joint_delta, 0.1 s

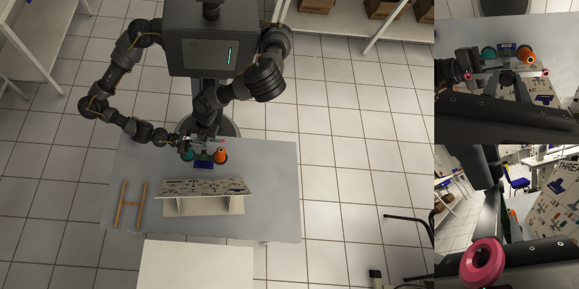R joints 42 43 -85 113 -13 6 -138, 378 -16 232, 5 96 -28, 100 -6 0, 15. L joints 119 -12 -125 116 -42 11 -166, 377 -15 324, 0 0 -100, 33 94 0, 31. Torso joints 843. Base. Camera 871 -4 1388, -40 4 -92, -1 100 5

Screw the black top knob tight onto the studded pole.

R500500500494500513498485 L494505509499487499592514 B500500500
